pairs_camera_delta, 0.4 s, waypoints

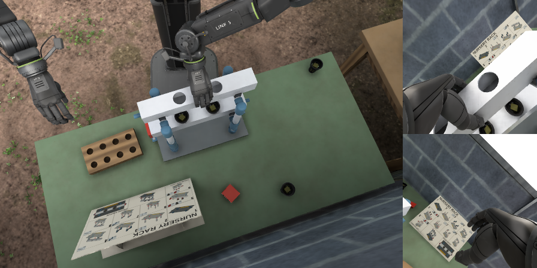R -362 -67 778, 11 47 88, 37 80 -47, 52, tips 13 7 105, 18 71 105, 3 71 106, -11 72 102, -23 74 92. L -18 -123 922, -1 25 97, -28 -93 23, 50, tips 13 -8 105, 18 -71 105, 3 -71 105, -10 -70 102, -22 -70 91. Base. Camera 1215, 0 -25 -97

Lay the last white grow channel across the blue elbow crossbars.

R: position x=+0 y=+0 z=+0 grip=-1 thumb thumb_x=+0 thumb_y=+0 thumb_z=+0 index index_x=+0 index_y=+0 index_z=+0 middle middle_x=+0 middle_y=+0 middle_z=+0 little little_x=+0 little_y=+0 little_z=+0 | L: position x=+1 y=-5 z=-27 rotation rx=+0.0 ry=-0.1 rz=-0.5 grip=+3 thumb thumb_x=+0 thumb_y=+2 thumb_z=+0 index index_x=+0 index_y=-1 index_z=+0 middle middle_x=+0 middle_y=-1 middle_z=+0 ring ring_x=+0 ring_y=-1 ring_z=+0 little little_x=+0 little_y=-3 little_z=+0 | base forward=+0 left=+0 turn_left=+0.0
